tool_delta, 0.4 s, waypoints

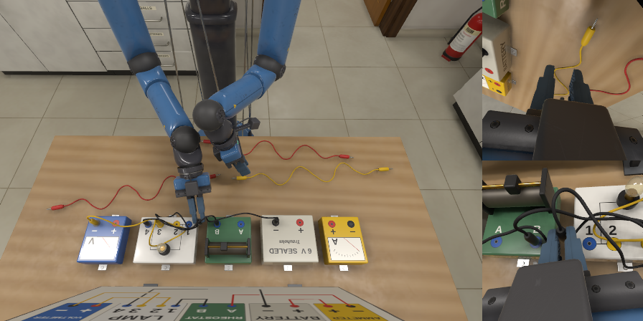R -118 700 202, 14 61 -78, -99 0 -17, 11. L 10 669 346, 38 91 -15, -17 23 96, 23. Base. Camera 1577, 0 88 48, 100 0 0

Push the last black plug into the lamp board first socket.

R500525494500500500489 L500500500 B500500500
